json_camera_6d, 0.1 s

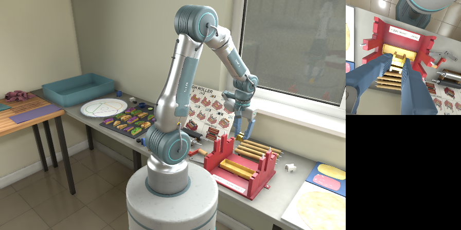R 294 88 1215, -1 90 44, -75 -30 59, 27. Base. Camera 838, 0 -90 -43
{"arm": {"position": [0.294, 0.088, 1.215], "rotation": [-0.661, 0.322, -0.678, -0.750, -0.295, 0.591], "gripper": 0.027}, "base": [0.000, 0.000, 0.000]}

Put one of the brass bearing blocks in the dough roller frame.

{"arm": {"position": [0.342, 0.101, 1.196], "rotation": [-0.661, 0.323, -0.677, -0.751, -0.285, 0.596], "gripper": 0.017}, "base": [0.000, 0.000, 0.000]}
